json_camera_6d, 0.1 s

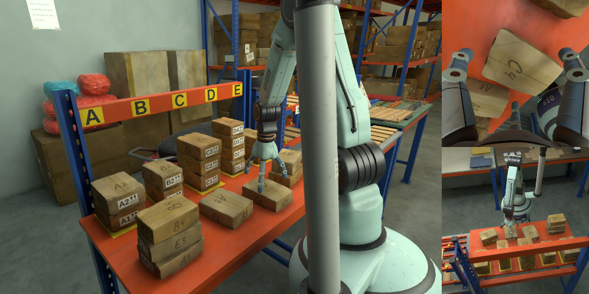R 158 115 960, 2 93 36, 69 25 -68, 142, tips 0 -82 146, 72 42 145, -73 42 145. Base. Camera 545, -2 -93 -37
{"arm": {"position": [0.158, 0.115, 0.960], "rotation": [0.721, -0.265, 0.640, 0.692, 0.249, -0.677], "gripper": 0.142, "thumb": [0.000, -0.082, 0.146], "index": [0.072, 0.042, 0.145], "middle": [-0.073, 0.042, 0.145]}, "base": [0.000, 0.000, 0.000]}

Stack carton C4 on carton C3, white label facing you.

{"arm": {"position": [0.159, 0.130, 0.965], "rotation": [0.721, -0.265, 0.640, 0.693, 0.248, -0.677], "gripper": 0.142, "thumb": [0.000, -0.078, 0.147], "index": [0.068, 0.039, 0.147], "middle": [-0.068, 0.040, 0.147]}, "base": [0.000, 0.000, 0.000]}
